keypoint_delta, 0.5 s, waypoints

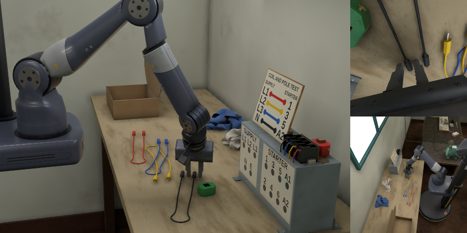R 65 628 1326, 3 93 38, -99 -1 12, 25. Base. Camera 643, 0 32 95, 100 -1 0

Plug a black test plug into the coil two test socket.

R500500500476500503525500497
